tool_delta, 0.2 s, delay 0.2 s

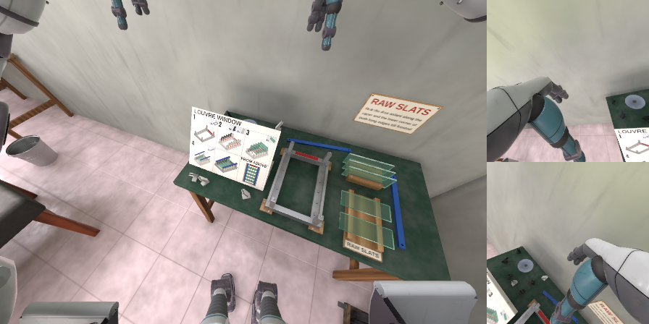R 210 155 542, 0 100 0, 5 0 100, 119, tips 21 -14 152, 34 129 154, 9 130 154. L -323 134 623, 0 100 0, 0 0 -100, 119, tips 22 14 152, 34 -129 154, 9 -130 154. Base. Head 0 54. Camera 725, 0 81 58, 100 0 0

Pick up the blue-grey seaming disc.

R500498501500500500500t500500500i499500500m500500500 L500502500i500500500 B548522570
